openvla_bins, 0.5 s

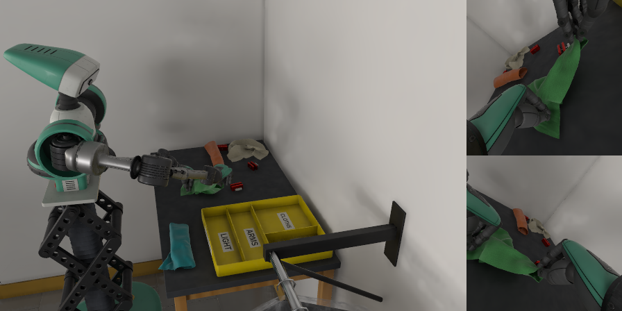R -52 116 1892, 14 63 76, 28 -76 58, 0, tips 15 42 125, 22 54 126, 4 53 126, -13 47 122, -27 49 109. L -200 148 1985, 5 87 49, -73 36 -57, 0, tips 13 -43 125, 19 -50 126, 4 -48 125, -13 -47 122, -27 -49 109. Base. Camera 1069, -3 -88 -47

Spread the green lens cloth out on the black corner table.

128 128 128 128 128 128 0 128 128 128 128 128 128 128 128 128 128 128 128 128 128 128 127 120 122 128 120 126 70 126 160 134 130 104 133 127 108 130 129 112 128 127 114 128 128 128 128
